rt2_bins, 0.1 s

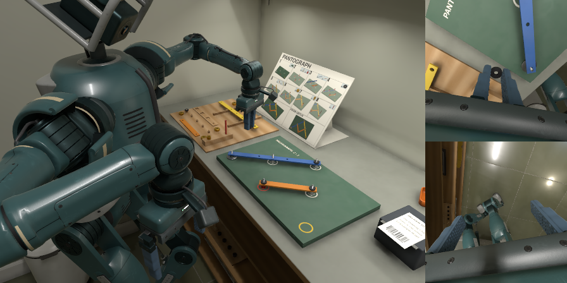R 311 -312 231, -1 0 -100, -38 -92 0, 110. L 356 367 122, -1 0 -100, -48 -88 0, 19. Base. Camera 466 -663 676, -20 83 -52, 97 22 -3

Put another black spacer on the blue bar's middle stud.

0 128 128 128 128 128 128 0 146 113 126 128 128 114 255 128 128 128
